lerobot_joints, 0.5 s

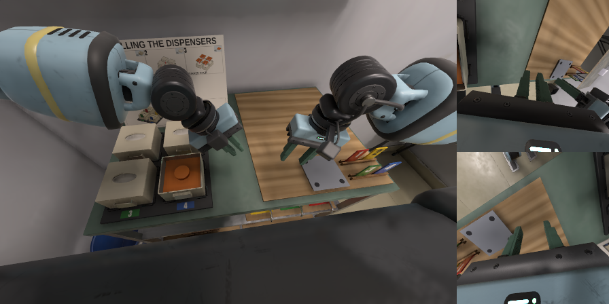R joints 103 59 -70 131 -86 92 -93, 382 -215 957, 0 17 -99, 28 95 16, 44. L joints 137 20 -111 111 109 -39 88, 420 -63 975, -1 -54 -84, 11 -84 53, 13. Torso joints 408. Base. Head -8 55. Camera 184 -10 1303, 57 -8 -82, -14 -99 0
{"right_j1.pos": 102.7, "right_j2.pos": 59.4, "right_j3.pos": -69.6, "right_j4.pos": 131.2, "right_j5.pos": -86.5, "right_j6.pos": 92.0, "right_j7.pos": -93.0, "right_grip.pos": 40, "left_j1.pos": 136.7, "left_j2.pos": 19.8, "left_j3.pos": -110.5, "left_j4.pos": 110.7, "left_j5.pos": 109.3, "left_j6.pos": -39.2, "left_j7.pos": 88.1, "left_grip.pos": 12, "t1.pos": 408.4, "forward.pos": 0.0, "left.pos": 0.0, "turn_left.pos": 0.0, "pan.pos": -7.9, "tilt.pos": 54.9}

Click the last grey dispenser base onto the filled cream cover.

{"right_j1.pos": 100.8, "right_j2.pos": 71.1, "right_j3.pos": -67.4, "right_j4.pos": 131.0, "right_j5.pos": -84.1, "right_j6.pos": 91.5, "right_j7.pos": -120.5, "right_grip.pos": 40, "left_j1.pos": 137.1, "left_j2.pos": 0.1, "left_j3.pos": -110.4, "left_j4.pos": 102.5, "left_j5.pos": 103.5, "left_j6.pos": -36.9, "left_j7.pos": 97.6, "left_grip.pos": 12, "t1.pos": 408.0, "forward.pos": 0.0, "left.pos": 0.0, "turn_left.pos": 0.0, "pan.pos": -7.9, "tilt.pos": 54.9}
